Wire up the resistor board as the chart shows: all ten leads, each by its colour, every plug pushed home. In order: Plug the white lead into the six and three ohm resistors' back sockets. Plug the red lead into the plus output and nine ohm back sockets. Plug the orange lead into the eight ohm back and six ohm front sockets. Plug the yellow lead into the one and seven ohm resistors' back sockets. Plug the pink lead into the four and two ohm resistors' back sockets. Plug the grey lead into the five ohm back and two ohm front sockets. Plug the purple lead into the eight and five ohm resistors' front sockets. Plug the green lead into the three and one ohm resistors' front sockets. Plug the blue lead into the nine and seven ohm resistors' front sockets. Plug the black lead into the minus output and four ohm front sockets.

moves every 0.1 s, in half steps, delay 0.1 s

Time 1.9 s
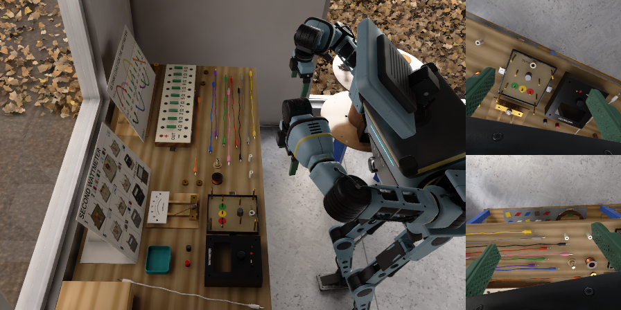C547 R570768592500600500520499402110e613748647 L554773503500600500520500402110e581727431

hold
R500508500 L500508500e496518499
R499524499500500497500e494526500 L500526500500500497500e489544500
R499540499e494538500 L500546500e483566500
R499550501e500544500 L497554500e482574498
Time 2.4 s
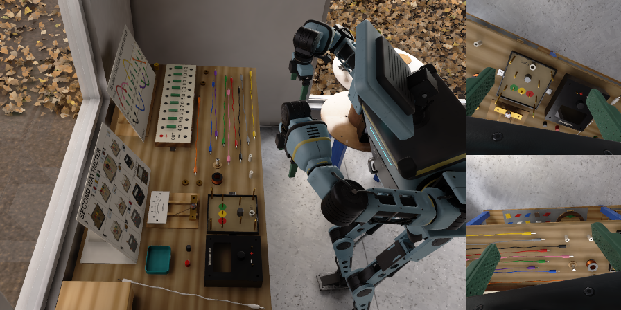C547 R570772592502600500520499402110e612750646 L554777503501600500520500402110e580731431

R501546501e501544501 L500546500e484566498
R500540500e500542500 L500536500e487558498
R500534500e500536500 L500530500e489550500
R500532500e501534501 L500532500e490546498
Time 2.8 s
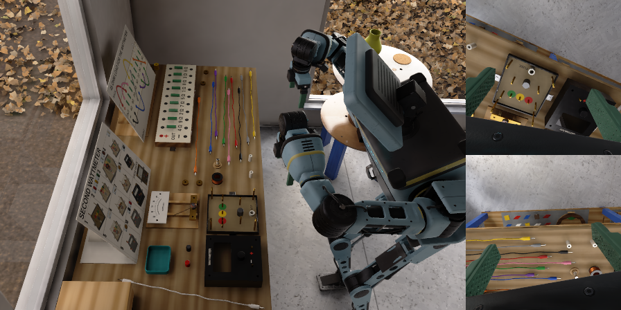C547 R570782592502600500520499402110e612760647 L553786503501600500520500402110e576746431

R500526500500500503500e497532500 L501524501500500503500e493542501
Re497522500 Le494528503
R503500500
hold
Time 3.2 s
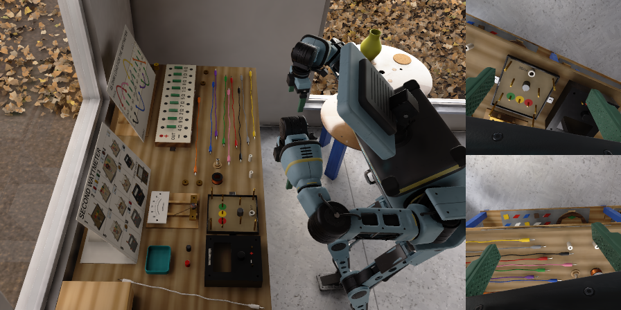C547 R570786592500600499520499402110e612766647 L554790504500600500520500402110e575754431

hold
hold
hold
R497502500
R496502499499500501500
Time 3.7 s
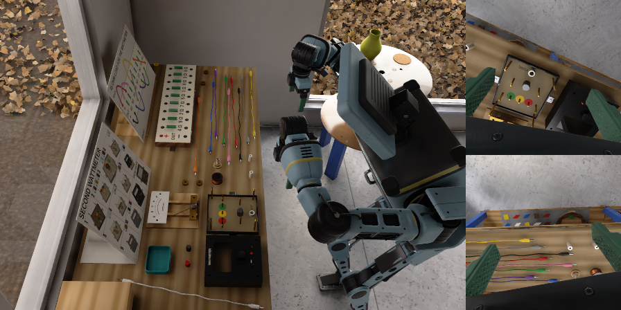C547 R570786592500600499520499402110e612766647 L554790504500600500520500402110e575754431

R492502497497502503500
R485504495497502506500
R480506494496502507500
R476506492494502508500
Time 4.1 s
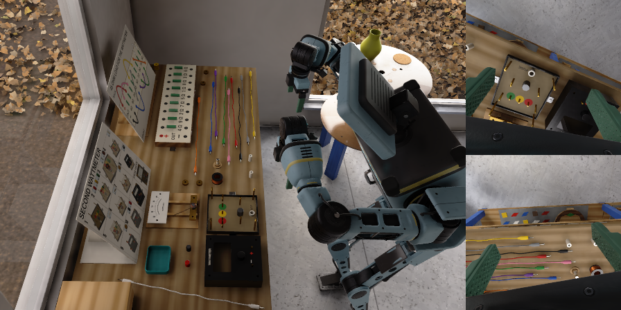C547 R568786591498600498519498402110e612766647 L554790504500600500520500402110e575754431

R470506492494504511500
R463506491491504514500
R458506491491504517500
R453508492491504517500e499510499
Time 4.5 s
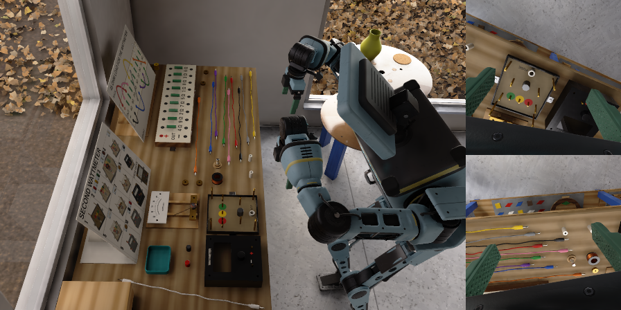C547 R562788590490599493517495402110e612767647 L554790504500600500520500402110e575754431

R449508490491502520500e499514499
R444504490491502522500e499514499
R438502490491504525500e500510500 L500498500
R434504492491504528500e499514499
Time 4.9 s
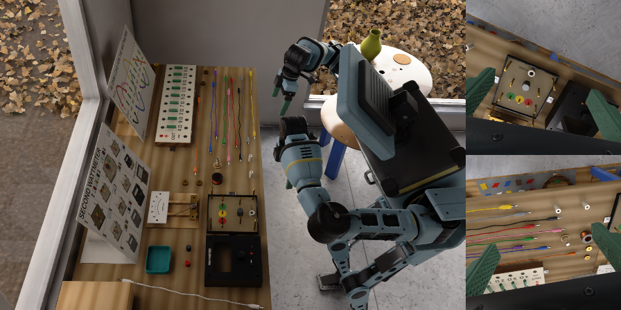C547 R551789588476596487516491402110e611769646 L553790504500600500520500402110e574754431

R431502494491502528500e500516500
R428498494491500531500e499516499
R424494496494498534500e493518496 L500498500
R424492496495498535500e494518497
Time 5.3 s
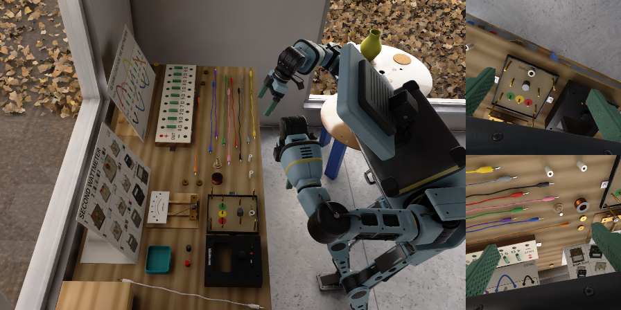C547 R536789587456588482516488402110e611771646 L553790503500600500520500402110e574754431

R422488494496498537500e496514499
R425488494498496538500e493518496
R424482493501494541500e490520496
R428482491502492542500e489522494
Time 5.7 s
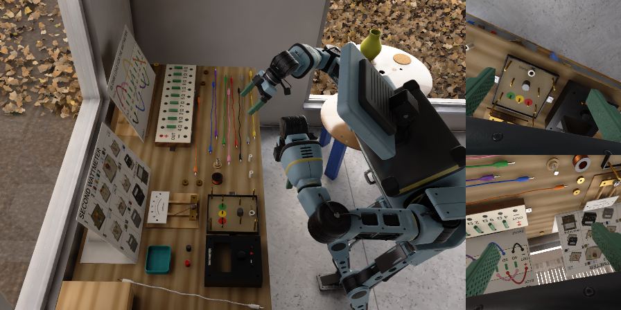C547 R520787586435573479522491403110e609774645 L554790503500600500520500402110e575754431

R431476489503488544500e493522496
R437474483506486544500e487516493
R441472479510486545500e489520494
R448474472512482547500e487522493
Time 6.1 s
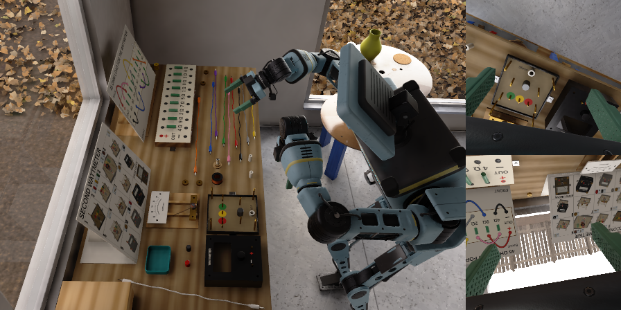C547 R505782583417550475531502405110e607777644 L554790503500600500520500402110e574754431

R454472467515480547500e485518493
R461472462519478548500e483520491
R467470454523474553500e479522487
R470472448530472557500e472524482
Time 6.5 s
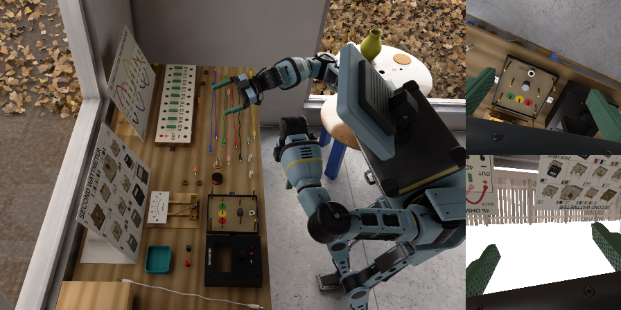C547 R495776577409523466540525412110e603781643 L554790503500600500520500402110e574755431

R472472439540470564500e464532477
R476474429549470572500e457540469
R482480415556470579500
R488488404561474583500
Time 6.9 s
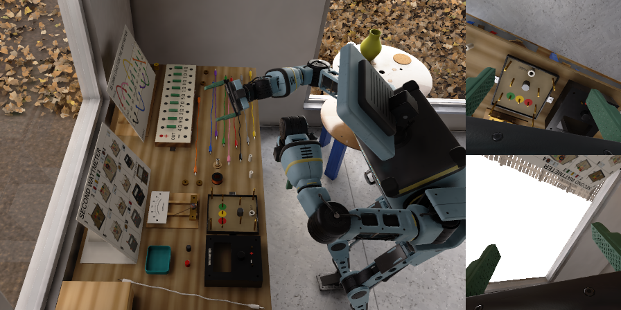C547 R489771564415494448535567434110e596787638 L554790503500600500520500402110e574755431

R495496394563476586500
R504504386565476588500
R512514380561478586500
R520524373559476587500e436514434
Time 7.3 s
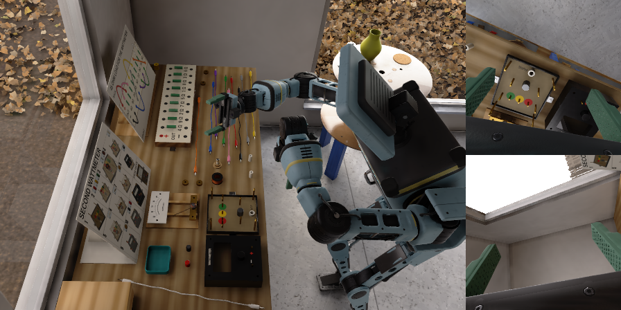C547 R487770541438476425490597478110e583795627 L553790503500600500520500402110e574755431

R527532372559474587500e438500432
R534538376558472589500e441492432
R538550381555470589500e442486431
R539558388553466587500
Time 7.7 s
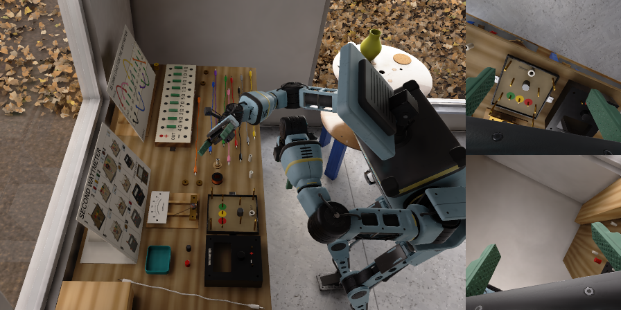C547 R493776514470483406432573508110e570796612 L553790503500600500520500402110e574754431

R540562398552462586500
R540568412551460582500
R537570426549456580500
R532568441547454577500e462458434
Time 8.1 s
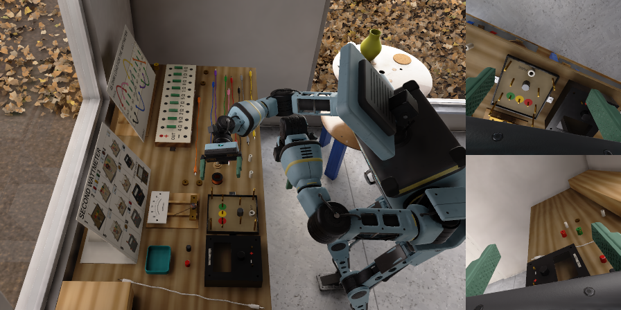C547 R501790492501511401401515501110e559792597 L554790503500600500520500402110e574754431

R525568457545452570500
R516564473545452565500
R509556486545452562500
R503548497544452557500
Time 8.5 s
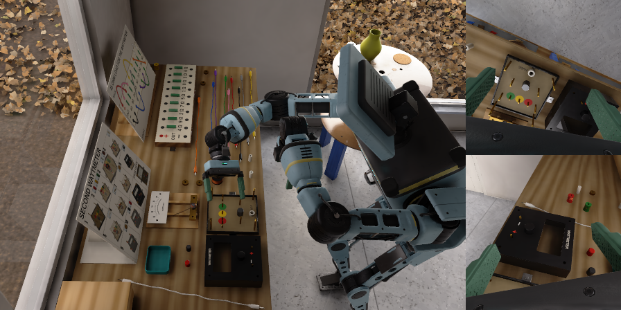C547 R507805482519549415413469463110e552784583 L554790503500600500520500402110e574755431

R496540507543454550500
R490532515540456545500
R484522521540460539500
R481512526539462535500
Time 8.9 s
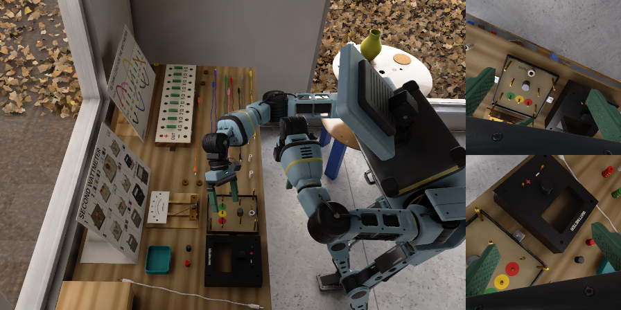C547 R506813484520579443448459425110e548774571 L554790503500600500520500402110e574755431

R480504528538466530500
R480498528535470525500
R481492526532472522500
R481488526528476518500
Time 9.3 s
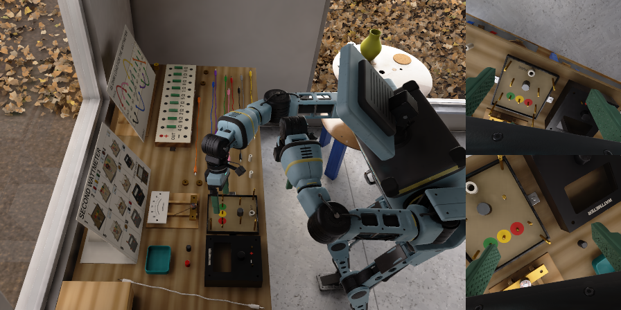C547 R502815490512595471478474406110e548766562 L554790503500600500520500402110e574755431

R484486524525480515500e502482473
R485486520522484512500e503486475
R488486517518488510500e502486482
R491488514515490507500
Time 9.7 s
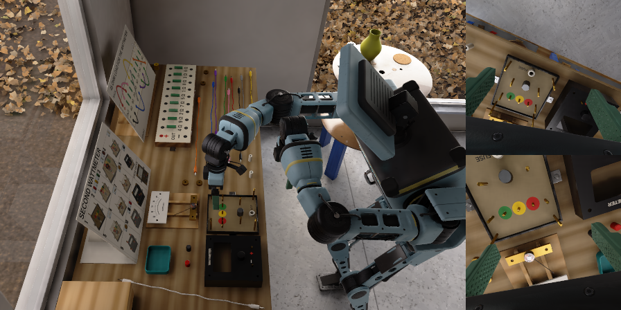C547 R498812495504600491496491400110e548761556 L554790503500600500520500402110e574755431

R494492511511494506500
R494494506506496503500
hold
hold
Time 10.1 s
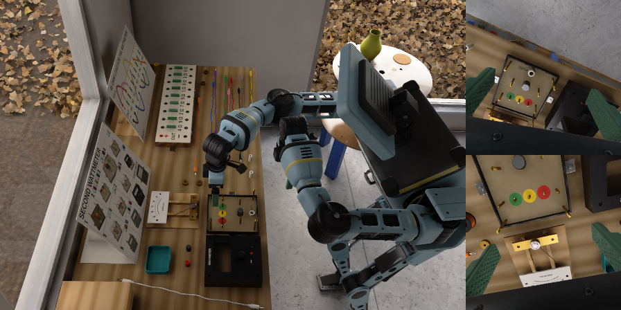C547 R496810497500600500501500400110e549759554 L554790503500600500520500402110e574754431

R500492500500500500460 L504494499500484500460e503474494
R500484500500500500460 L507492496500466500460e512450486
R503486500500500500460 L511498495500450500460e512452486
R501498499500500500460 L514510495500438500460e507476487
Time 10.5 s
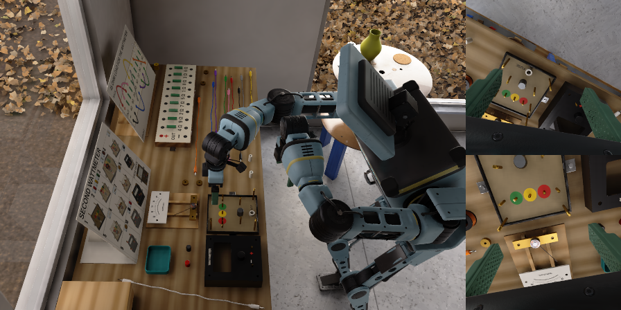C547 R496808498500600500502500400096e549758554 L554789503500600500531500405087e575749430

R500506500500500500460 L514518492500434500460e505492485
R499508501500500500460 L514522492500434500465
R500510500500502500465 L514524492500432500500
R500510500 L514526495500432500500
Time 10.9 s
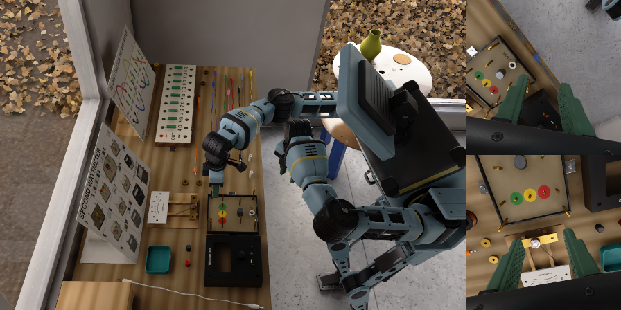C547 R496808497500600500502500400040e549758554 L557793501500600500571500430030e577746427

R500512500 L516526493500432500500
R500512500 L516528493501432499500
R500514500 L514528492500434500500
R500514500 L513528493500434500500
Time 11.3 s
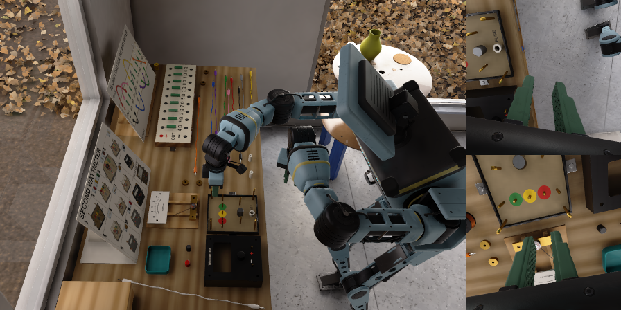C547 R496811497500600500501500400019e549760554 L561798500500600500596500473023e577747424

R500514500 L513528493500432500500
R500514500 L514530492500432500500
R500514500 L516530493500434500500
R500514500 L516530493500432500500
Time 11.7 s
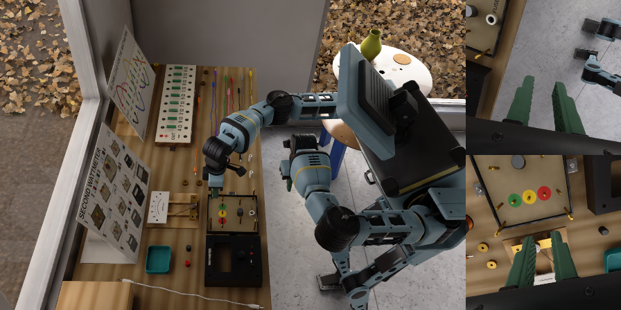C547 R496814497500600500501500400019e549761554 L564804498500600500597500522023e577748422

R500514500501500501500 L514528492500432500500
R500516500 L514530492500432500500
R500516500 L513530493500434500500
R500516500 L514530495500432500500
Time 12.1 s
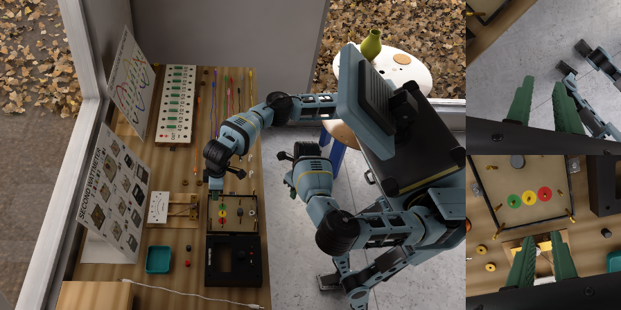C547 R497817497500600500501500400019e548763555 L567811497500600500575500566023e578750420

R500514500 L516530493500432500500
R500516500 L516532493500432500500
R500516500 L514532492500432500500
R500516500 L513528493500436500500
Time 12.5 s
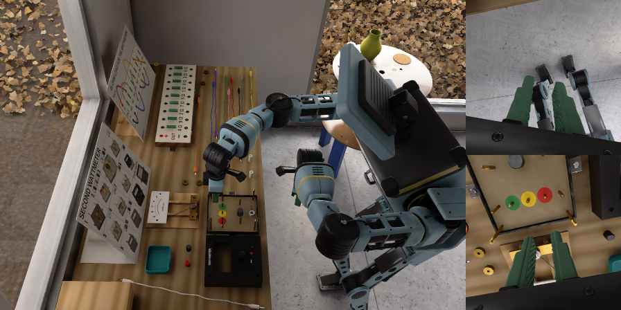C547 R497820497499600500501500400019e548765555 L570818495500600500533500594023e578751419

R500512500 L510524493500448500500
R500510500 L507518496500462500500
L506510497500478500500
hold
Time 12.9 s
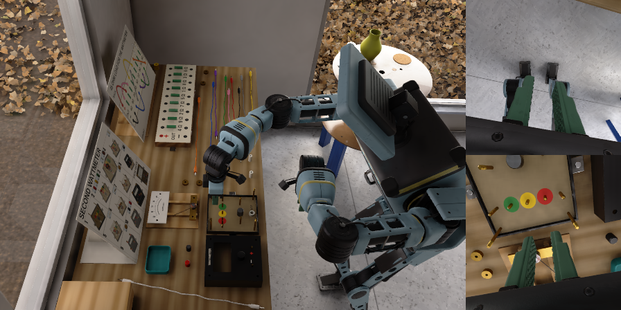C547 R497823497499600500501500400019e548766555 L572823494500600500495500600023e578754417

hold
hold
B500501500
B502503499
B504507498
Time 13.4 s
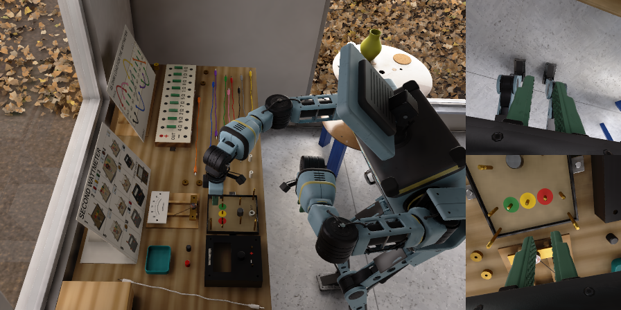C547 R497823497499600500501500400019e548766555 L573823494500600500491500600023e578754417

B507511497
L499500499 B509514496
B511517494
B513520493
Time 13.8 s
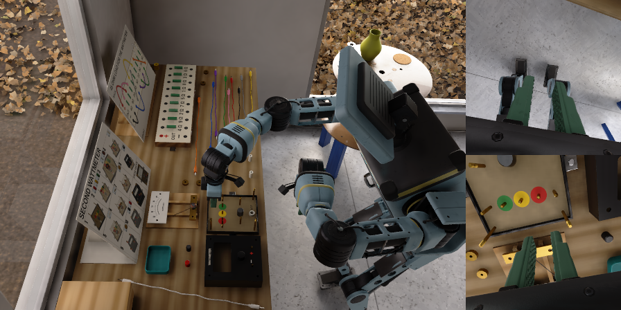C547 R495823494499600500500500400019e547766551 L571823490500600500492500600023e575754413

B515524493
B517527492
B519529491
B520531490
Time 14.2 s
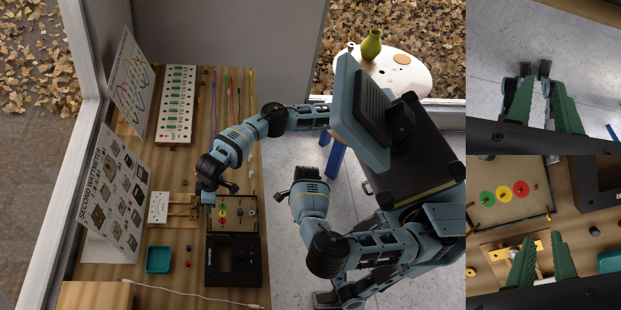C547 R490823487499600500498500400019e544766542 L566823481500600500494500600023e569754404

B522533490
B522535490
B523537489
B524538488
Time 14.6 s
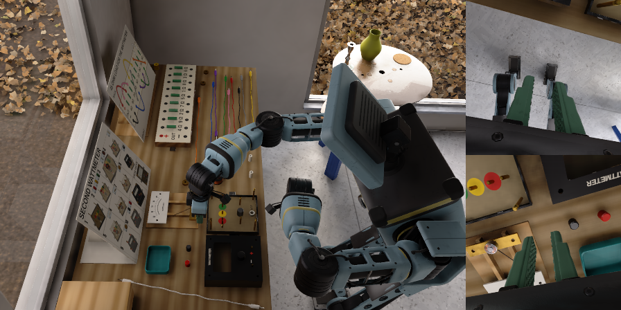C547 R484823477499600500495500400019e539766530 L559823468500600500497500600023e560754392

B525539488
B526539488
B526539488
B525538488
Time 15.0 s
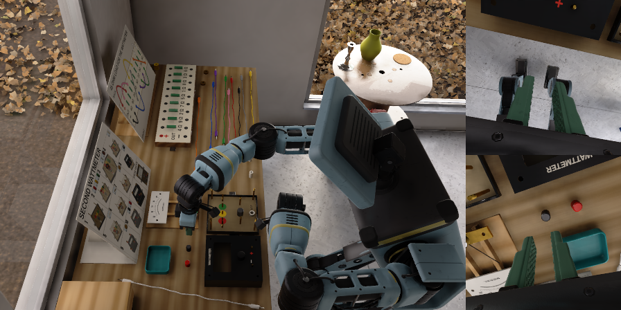C547 R475823464499600500491500400019e532766516 L551823453500600500501500600023e548754377

B524538488
B524537489
B523537489
B522535489
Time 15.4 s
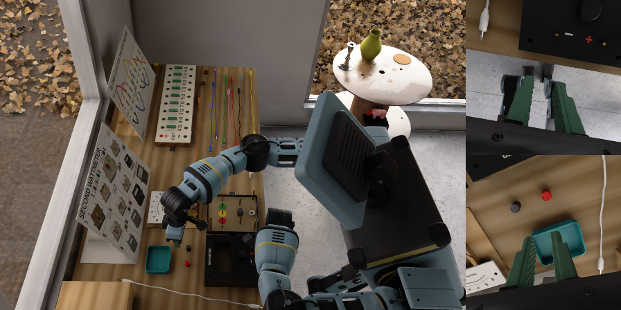C547 R467823453499600500488500401019e526766503 L542823439500600500505500600023e536754363

B521533490
B520530491
B518528491
B517526492
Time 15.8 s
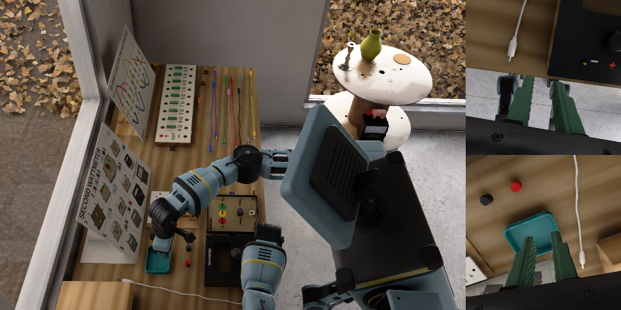C547 R459823443500600500485500401019e519766491 L533823427500600500508500600023e526754351

B515523493
B512520494
B510516495
B508513496
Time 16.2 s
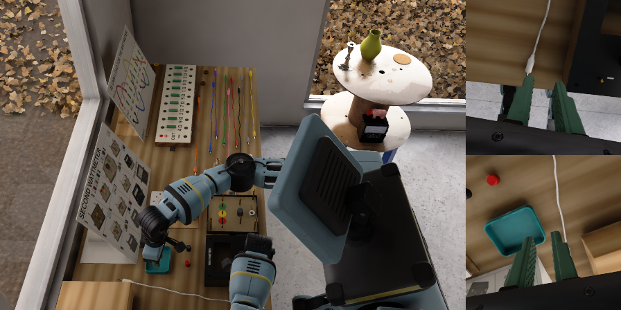C547 R453823436500600500483500402019e515766483 L527823418500600500510500600023e518754342

B506510497
B504506498
hold
hold
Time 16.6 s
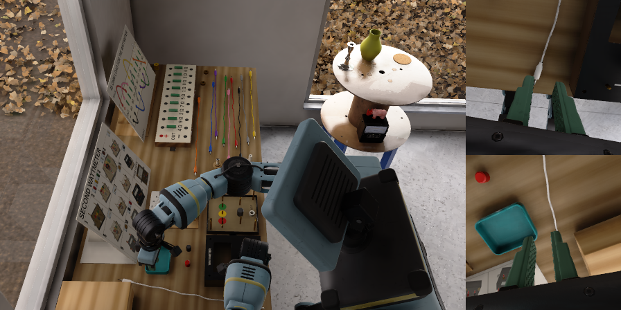C547 R451823433500600500482500402019e513766479 L524823415500600500511500599023e515754339

hold
hold
R499500499
hold
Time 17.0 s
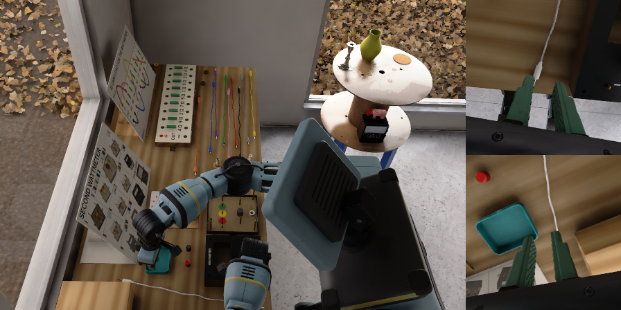C547 R451823433500600500482500402019e513766479 L525823415500600500511500599023e515754339

hold
hold
R497490506 L520474500500500494500
R494484511501500504500 L541448499500502489500
